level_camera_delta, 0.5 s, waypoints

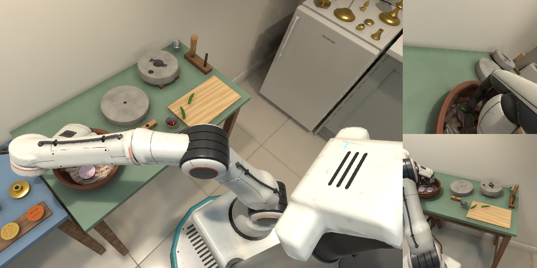R -328 848 420, 1 100 0, 20 0 98, 0, tips 25 50 155, 26 81 156, 9 62 95, -14 59 85, -31 58 77. Base. Camera 886, 9 84 53, 99 -11 0

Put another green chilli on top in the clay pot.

R500499500500500500509t500494500i499507500m500498505r500497505l501498505 B500500500
